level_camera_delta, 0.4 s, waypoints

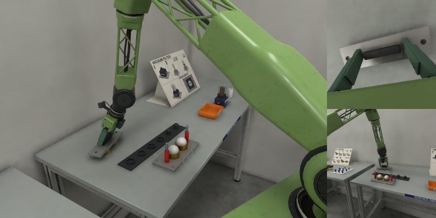R -254 562 940, -42 90 13, 30 0 95, 84. Camera 611, 0 41 91, 100 0 0

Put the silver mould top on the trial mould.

R500500500500500500476
